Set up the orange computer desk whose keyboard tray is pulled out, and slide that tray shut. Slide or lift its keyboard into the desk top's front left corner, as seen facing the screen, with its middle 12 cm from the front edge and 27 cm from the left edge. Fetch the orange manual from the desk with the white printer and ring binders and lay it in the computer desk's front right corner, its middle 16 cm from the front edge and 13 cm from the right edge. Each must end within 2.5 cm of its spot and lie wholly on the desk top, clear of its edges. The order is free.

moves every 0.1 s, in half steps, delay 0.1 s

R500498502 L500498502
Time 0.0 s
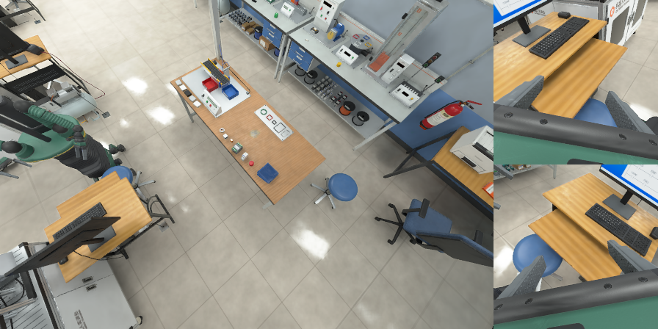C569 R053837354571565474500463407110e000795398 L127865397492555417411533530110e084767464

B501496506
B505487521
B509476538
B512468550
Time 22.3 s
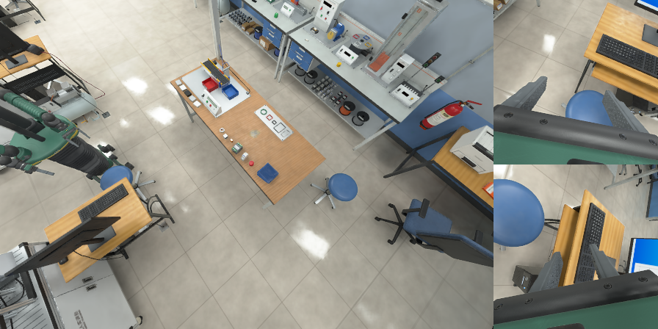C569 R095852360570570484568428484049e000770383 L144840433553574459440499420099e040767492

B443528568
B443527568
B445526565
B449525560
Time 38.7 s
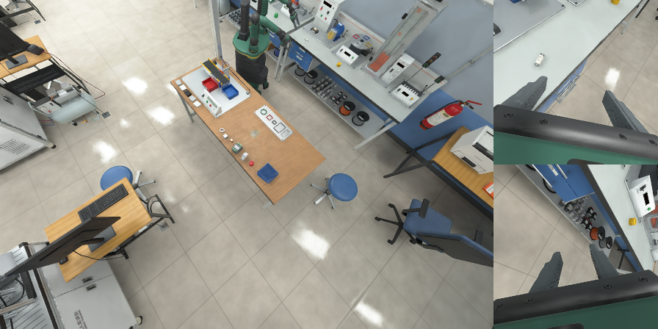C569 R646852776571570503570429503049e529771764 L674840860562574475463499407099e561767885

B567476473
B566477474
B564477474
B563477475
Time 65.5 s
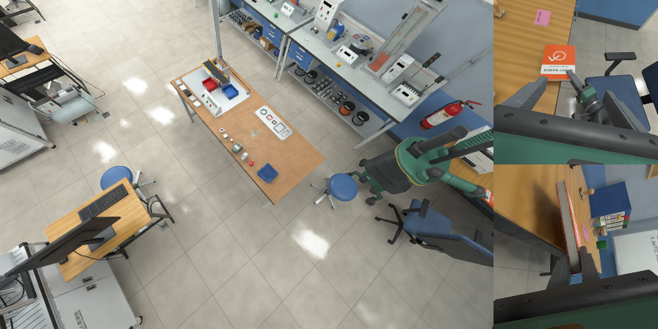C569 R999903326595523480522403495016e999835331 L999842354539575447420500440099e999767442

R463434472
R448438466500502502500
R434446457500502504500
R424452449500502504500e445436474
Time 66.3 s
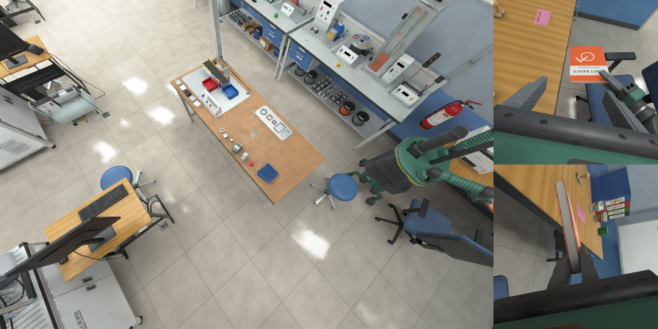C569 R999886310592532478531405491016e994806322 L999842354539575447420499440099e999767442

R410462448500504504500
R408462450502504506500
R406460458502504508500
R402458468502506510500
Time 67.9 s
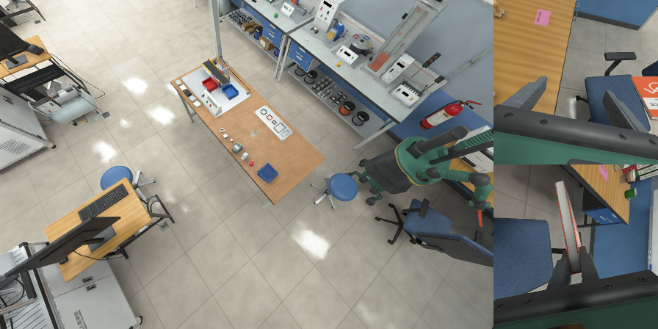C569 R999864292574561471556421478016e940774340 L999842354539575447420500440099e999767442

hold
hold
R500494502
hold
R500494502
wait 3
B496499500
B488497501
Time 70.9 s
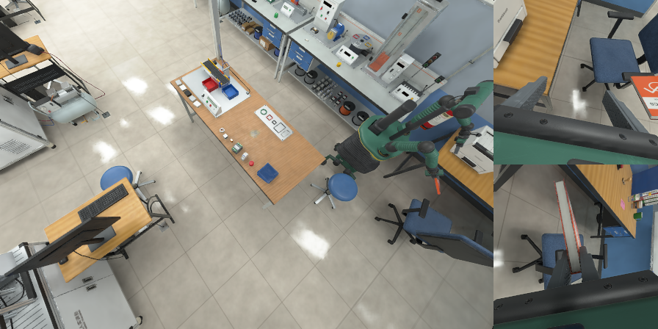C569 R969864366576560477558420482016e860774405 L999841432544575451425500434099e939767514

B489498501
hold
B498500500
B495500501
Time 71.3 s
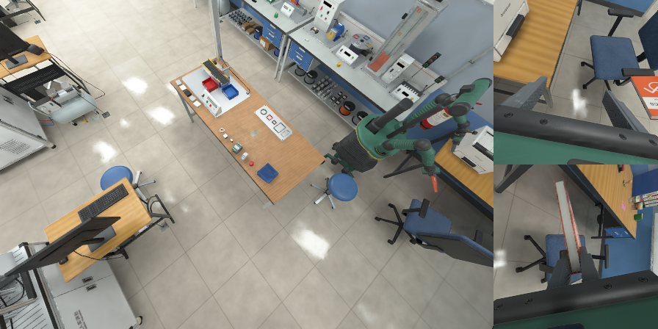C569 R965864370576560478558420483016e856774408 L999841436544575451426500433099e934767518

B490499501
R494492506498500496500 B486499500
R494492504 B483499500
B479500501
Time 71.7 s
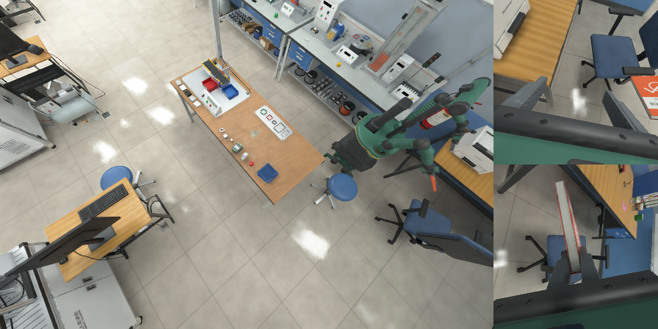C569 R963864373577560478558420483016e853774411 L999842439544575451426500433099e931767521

B476499501
B473499501
B470499501
B466499501
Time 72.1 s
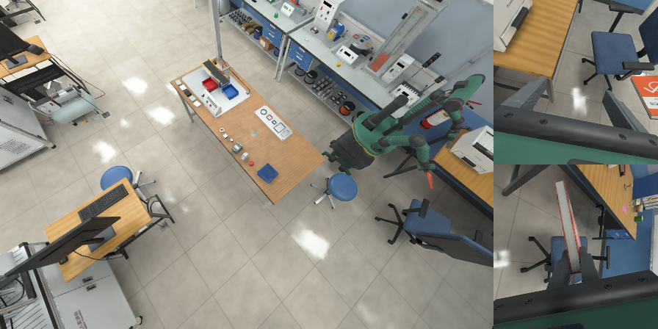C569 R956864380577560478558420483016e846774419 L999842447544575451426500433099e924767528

B463499501
B460499501
B457498501
B454498502
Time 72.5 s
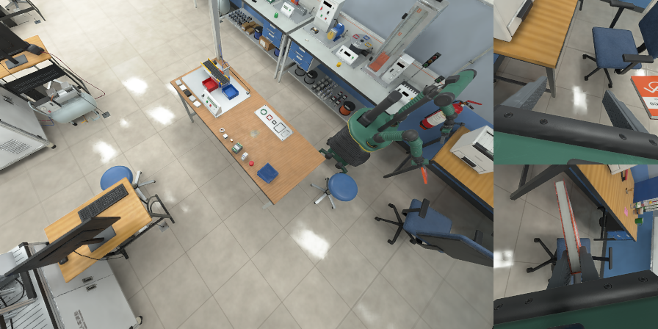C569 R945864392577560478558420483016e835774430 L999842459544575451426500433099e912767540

B451498502
B448498502
B446498502
B444498502
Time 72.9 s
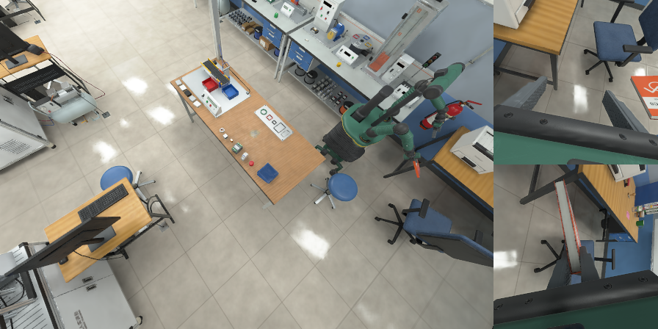C569 R930864409577560479558420484016e820774446 L985842476544575451426500432099e897767556

B441498501
B439498502
B437498502
B435498502
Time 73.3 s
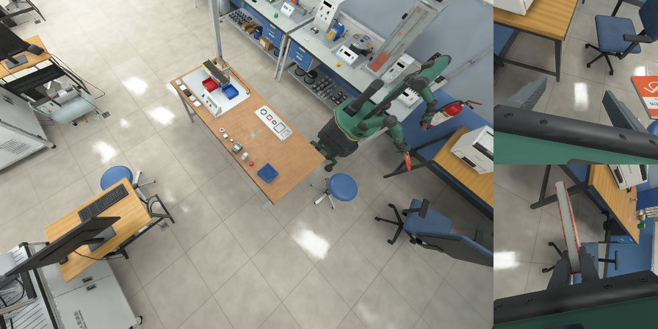C569 R913864428577560479558420484016e803774464 L967842495545575452427500432099e878767575

B434498502
B433497502
B431497502
B429497503
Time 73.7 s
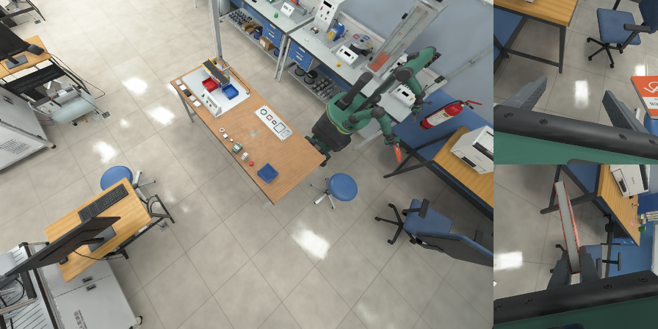C569 R892864449577560479558420484016e782774485 L947842517545575452427500431099e857767597

B428498503
B428498502
B427497502
B427497502
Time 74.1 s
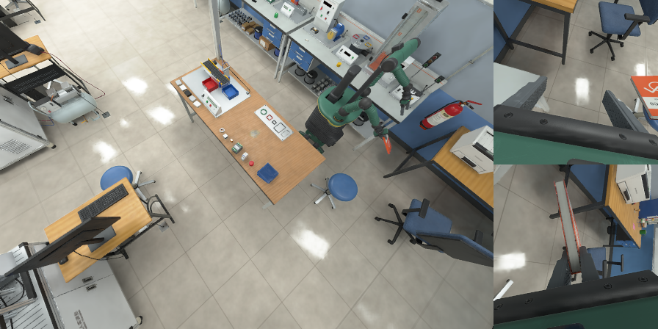C569 R873864470577560480558420485016e760774508 L927842538545575452428500431099e834767620

B426497502
B426497503
B426497503
B426498502
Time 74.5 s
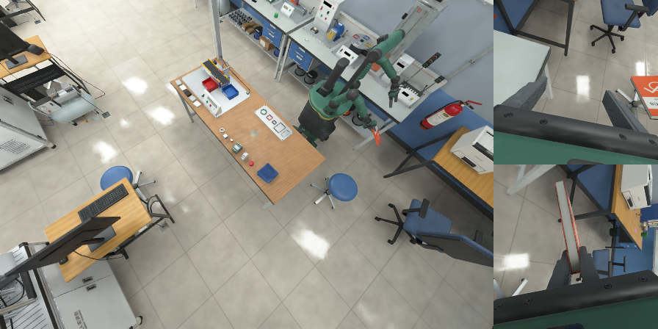C569 R847864497578560481558420485016e737774531 L901842565546575453428500430099e810767643

B427498502
B427497502
B428497503
B429498503
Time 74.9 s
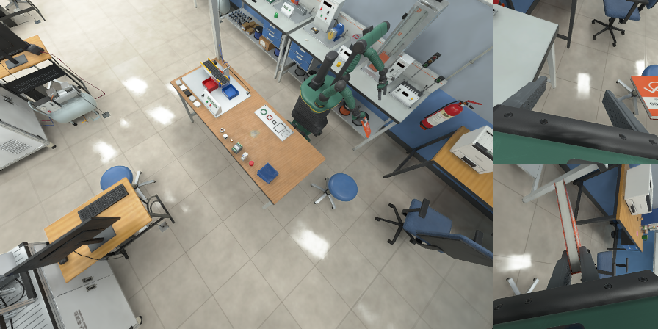C569 R827864517578560481558420486016e714774554 L880842586546575453429500430099e786767666

B430498502
B431497502
B432497502
B434498502
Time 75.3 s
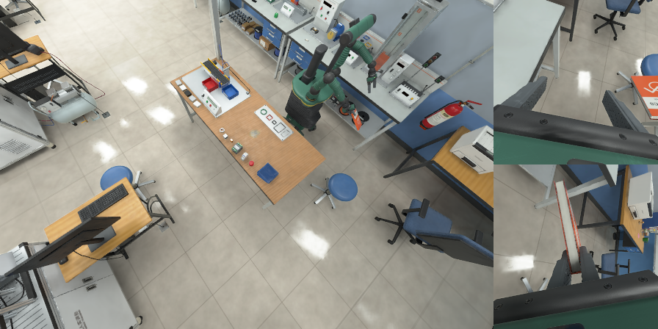C569 R802864543578560482558420486016e691774575 L855842612546575453429500429099e763767689

B435498502
B437498502
B440498502
B442498502
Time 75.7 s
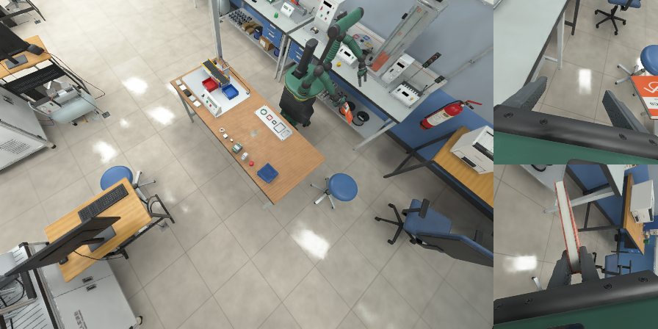C569 R782864563578560482559420486016e670774595 L834842633547575454430500429099e741767709

B444498502
B446498502
B449498502
B451498501
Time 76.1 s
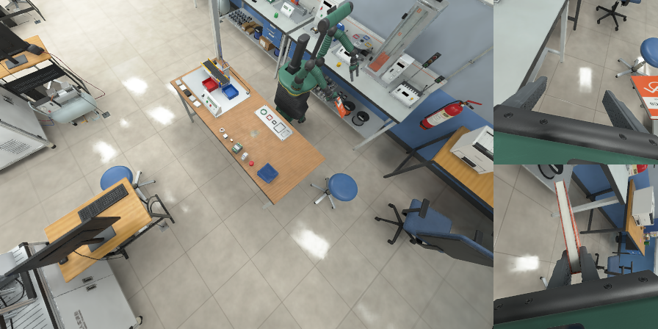C569 R764864581578560483559420487016e652774612 L815842651547575454430500428099e722767726

B454498501
B457498502
B461499502
B464499501
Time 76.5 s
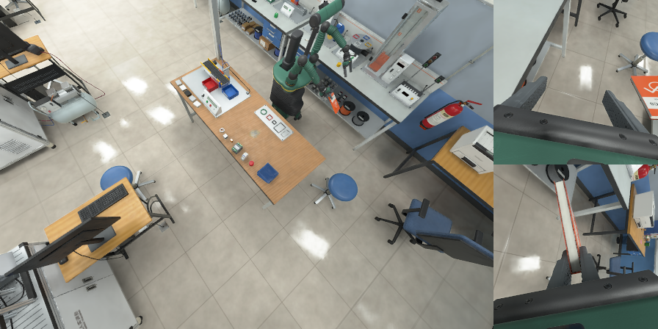C569 R749864596578560483559420487016e637774626 L800841666547575454431500428099e707767741

B466499501
B469499501
B473499501
B477499501
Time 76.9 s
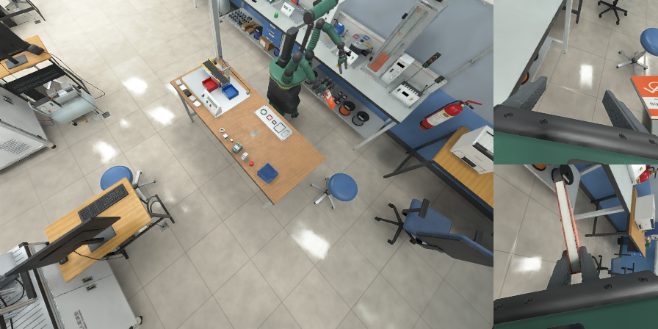C569 R738864606578560483559420487016e626774636 L789842677547575454431500428099e695767751

B480499500
B483499500
B487500500
B491500501
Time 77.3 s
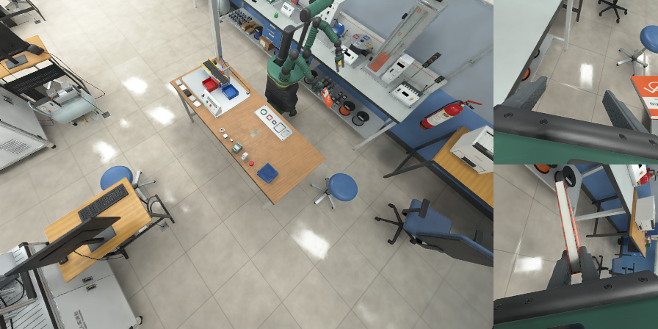C569 R732864612578560483559420487016e619774642 L782842683547575454431500428099e688767757

B494500501
hold
hold
hold
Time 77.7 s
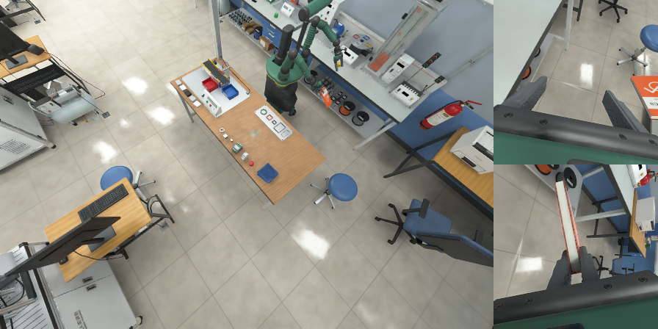C569 R729864615578560484559420487016e617774644 L780842686548575454431500428099e686767760

B499500500
B497501501
B494502502
B490503503
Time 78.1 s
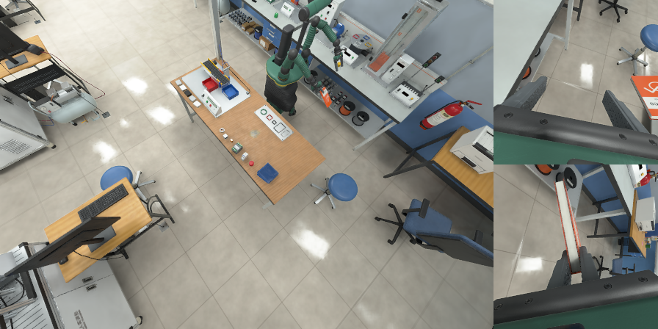C569 R729864615578560484559420487016e617774645 L780842686548575455431500428099e686767760

B486503504
B482504505
B479505506
B476507508
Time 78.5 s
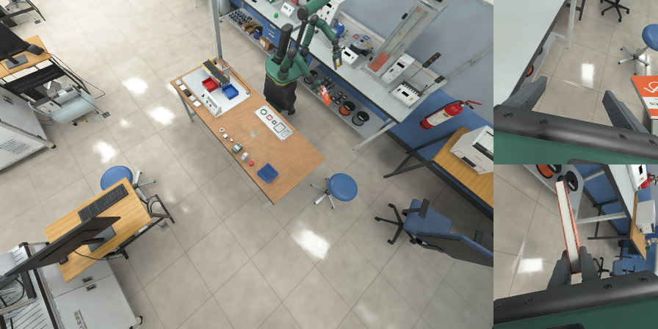C569 R727864621578560485559420488016e615774650 L777842693548575455432500427099e682767766

B473507509
B469508509
B466509510
B463509511
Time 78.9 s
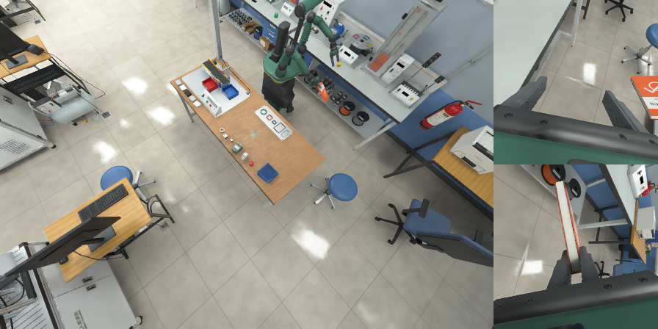C569 R723864634579560487559420490016e610774660 L771842707549575456434500425099e674767778

B460510513
B457511514
B454511514
B451512514
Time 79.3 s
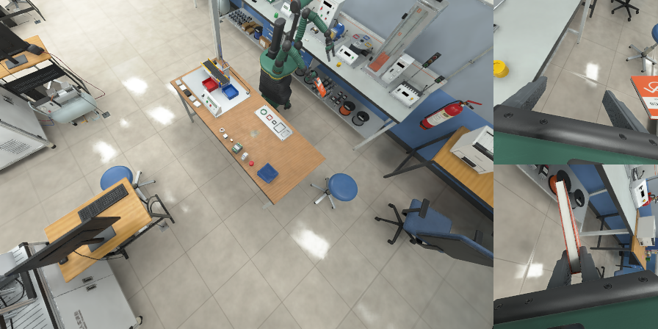C569 R717864653579560490560420492016e603774674 L762842727551575458437500422099e663767794

R496494502 B449513515
B446513517
B444514518
B442515518
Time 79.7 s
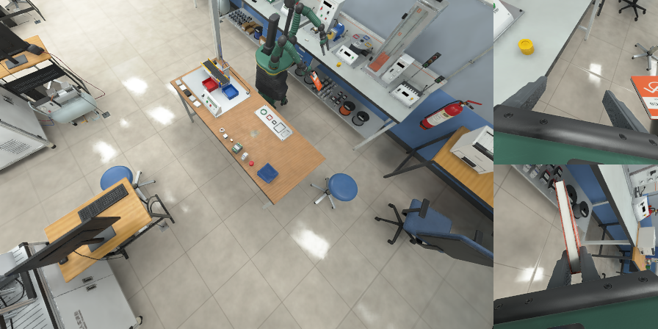C569 R708864676580560494560420495016e593774692 L749842753553575461441500419099e646767815

B440515518
B438515519
B436515519
B434516520
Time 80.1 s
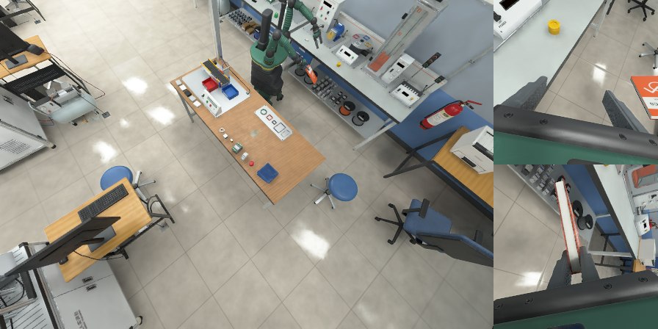C569 R695864704580560498560420498016e580774712 L732842783555575464445500416099e626767838

B433516521
B432517521
B431517521
B430517521
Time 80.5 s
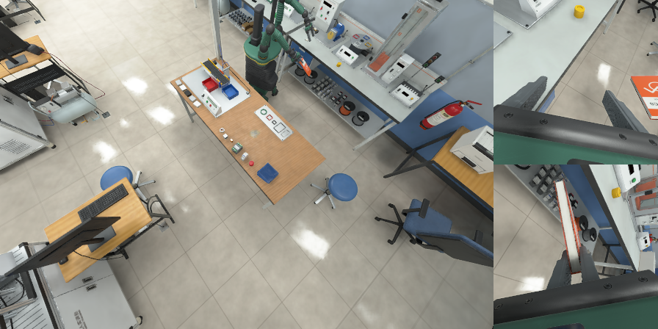C569 R679864733580560503560420502016e564774734 L711842814557575467451500413099e602767863

B429517521
B428517522
B428517522
B428518522
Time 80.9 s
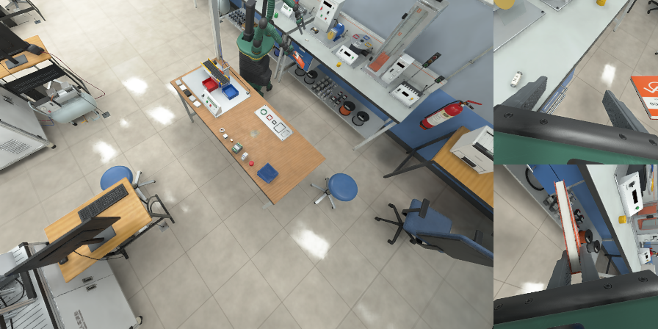C569 R661864763579560509560420506016e545774756 L687842846559575471457500410099e575767887

B428518522
B429517522
B429517522
B429517521
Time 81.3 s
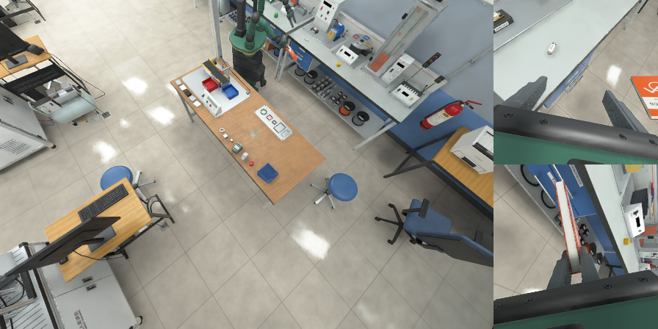C569 R640864792579560514559420511016e525774777 L660842877561575475463499407099e545767910

B430517521
B431517521
B432517521
B433516521
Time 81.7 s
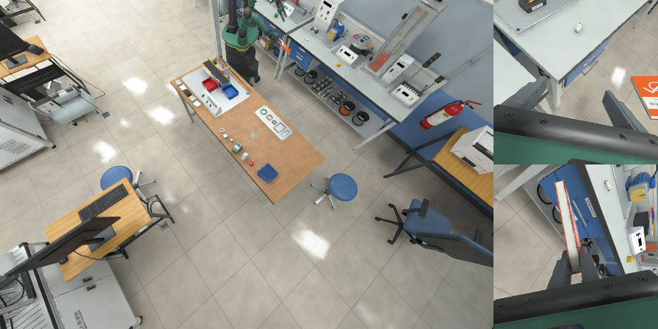C569 R617864818578560519558420514016e504774796 L632842904563575480470500405099e515767930

B434516520
B436516519
B438515519
B440514519
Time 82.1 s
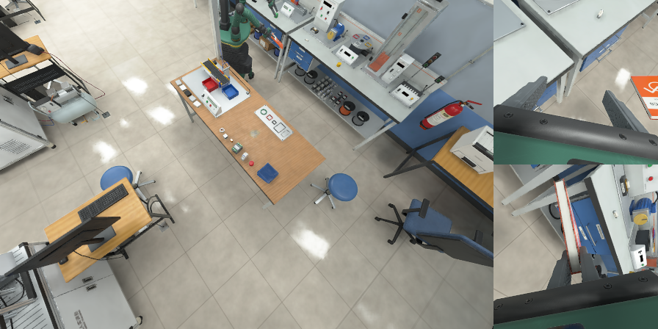C569 R598864840576560524557420518016e483774813 L607842926564575483475500403099e486767947

B442514518
B444514517
B446513516
B449513516
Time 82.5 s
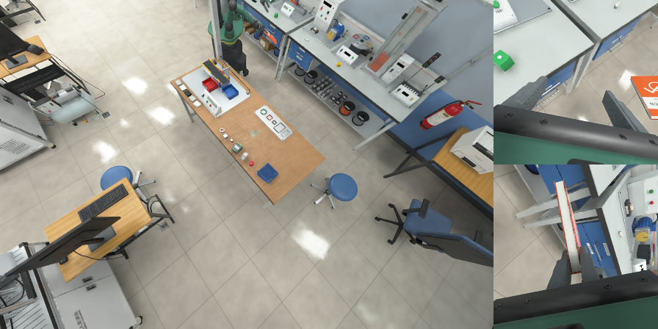C569 R574864862575560529556420521016e463774826 L578842949565575487481500402099e459767961

B451512515
B454512514
B457511513
B460510512
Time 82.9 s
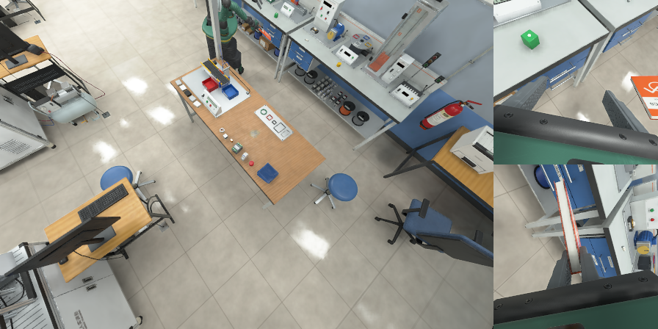C569 R557864876573560532555420524016e446774837 L558842963565575490485500401099e436767971

B463509511
B466509511
B469508510
B472507508
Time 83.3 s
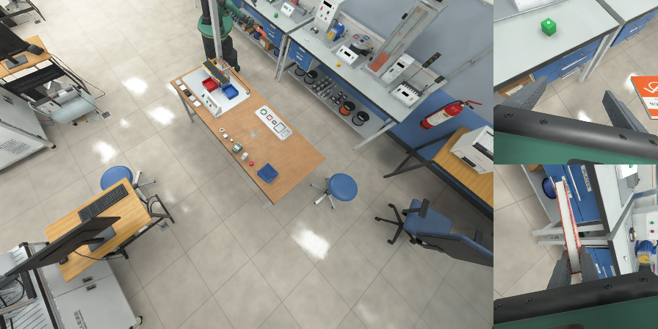C569 R542864888572560534554420526016e433774845 L539842975565575492489500401099e418767978

B476506507
B480505506
B483504505
B486504504
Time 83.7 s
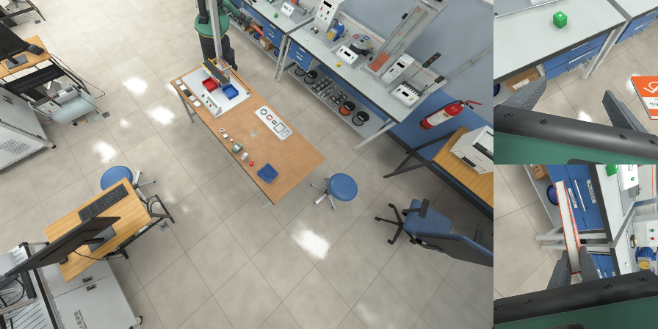C569 R530864897571560536554420527016e424774849 L525842983566575494492500400099e406767982

B490503504
B493502502
hold
B498499501
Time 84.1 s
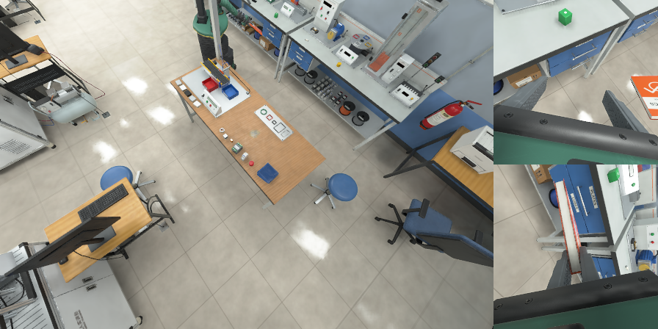C569 R525864900571560537553420528016e420774851 L519842987566575495493500400099e400767984

B497498502
B493497502
B490496503
B486494505
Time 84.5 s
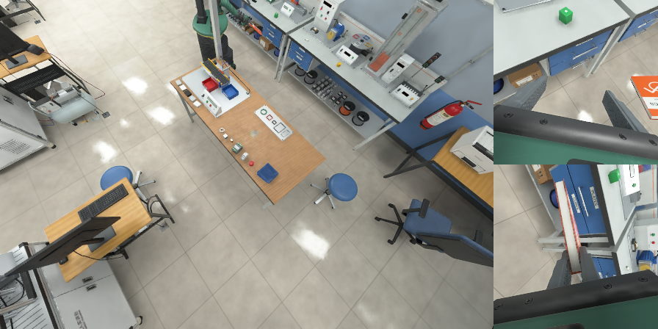C569 R524864900571560537553420528016e419774851 L518842986566575495493500400099e398767984

B483492507
B480491507
B477490508
B474489510
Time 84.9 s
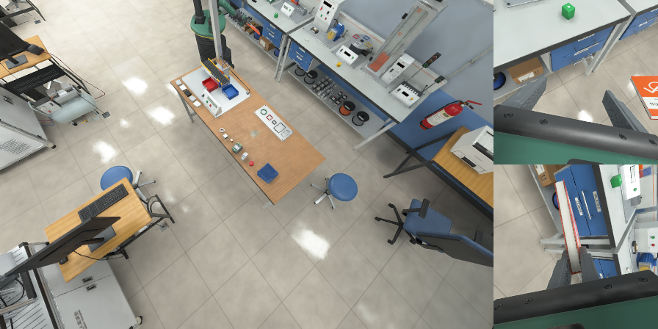C569 R517864900570560539553420529016e413774849 L509842986566575496495500400099e389767981

B471487511
B467486511
B464485512
B462483514
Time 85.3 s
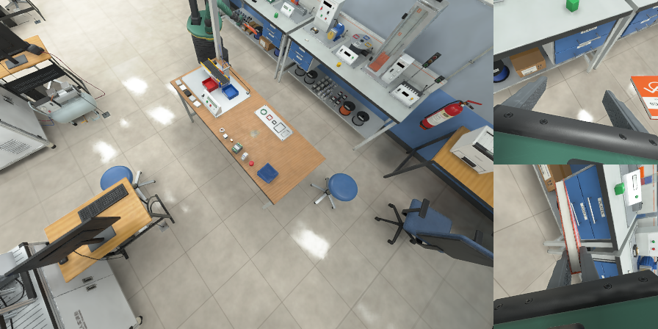C569 R505864899569560541552420531016e402774845 L494842986566575499498500400099e374767976

B460482515
B457481516
B454480516
B452478517
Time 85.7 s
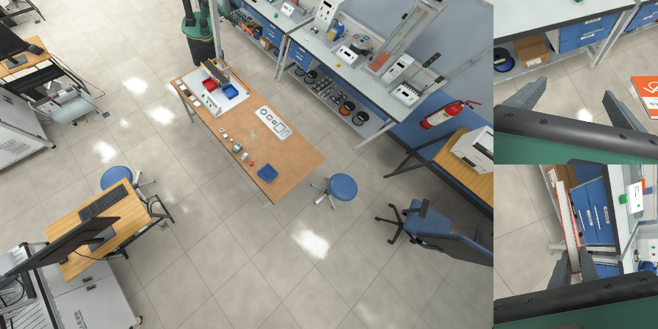C569 R490864898567560544551420533016e387774839 L476842984566575501502500400099e354767969

B450477518
B448477519
B446476520
B444475521
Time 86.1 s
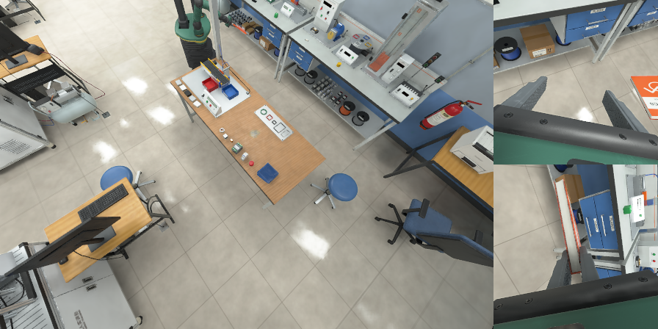C569 R466864895564560548548420536016e369774830 L446842979566575505509500400099e329767958

B442474521
B440473521
B439472522
B438472523
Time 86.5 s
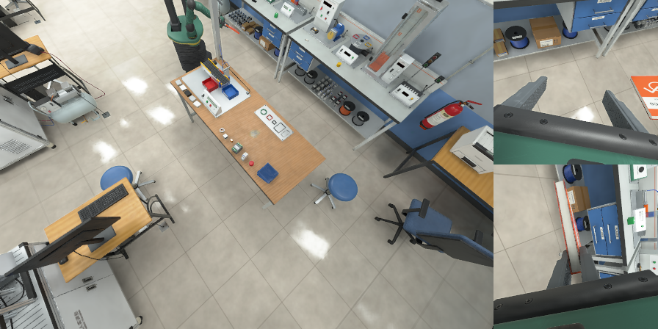C569 R441864890561560552546420539016e349774819 L416842973565575509515499401099e300767944

B436471523
B435471523
B435471524
B434470524
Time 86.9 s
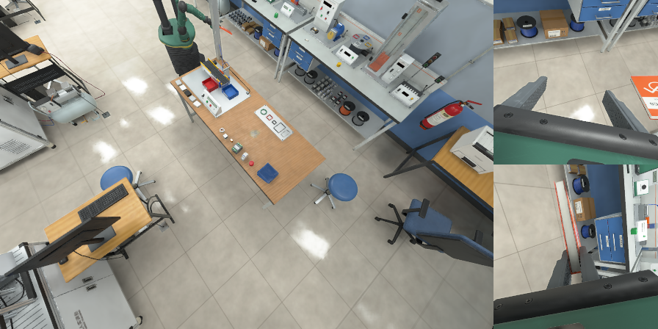C569 R415864883557560556543420542016e328774806 L384842964564575514522499402099e270767927

B433469524
B433469524
B433470525
B432470525
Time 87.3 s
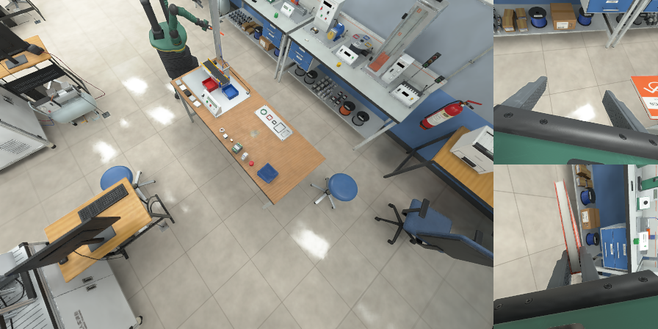C569 R387864873553560560540420545016e307774789 L350842952563575519529499404099e240767906

B432469524
B433469524
B434470524
B434470524
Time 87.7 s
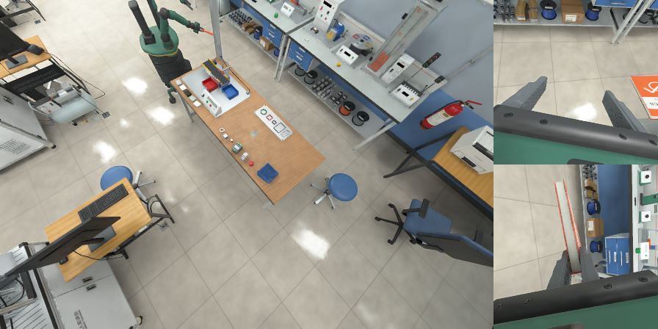C569 R360864861548560564536420548016e287774772 L317842937561575524537499407099e211767882

B434470524
B435471524
B436472523
B438472523
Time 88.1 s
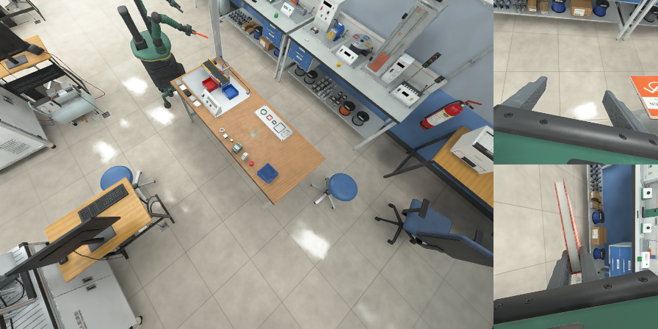C569 R339864849543560567533420550016e269774753 L291842922560575528543500410099e185767858

B439472522
B440473521
B442474521
B444474521
